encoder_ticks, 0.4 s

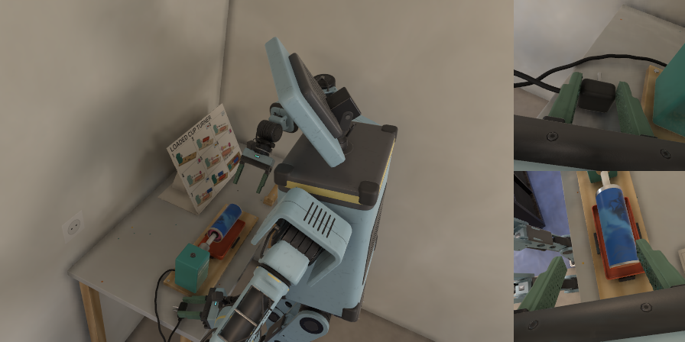R joints 111 63 -116 140 93 -37 -20, 287 -120 225, 1 65 -76, 100 -2 0, 80. L joints 31 57 -99 125 -53 -95 -63, 278 292 38, 91 24 -33, 25 -97 1, 39. Torso joints 505. Base. Camera -65 911 1135, 24 -76 -61, -90 -40 14
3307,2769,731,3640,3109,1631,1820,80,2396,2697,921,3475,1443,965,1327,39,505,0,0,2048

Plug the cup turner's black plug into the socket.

3306,2769,731,3640,3109,1631,1820,80,2402,2718,928,3520,1451,962,1308,0,505,0,0,2048
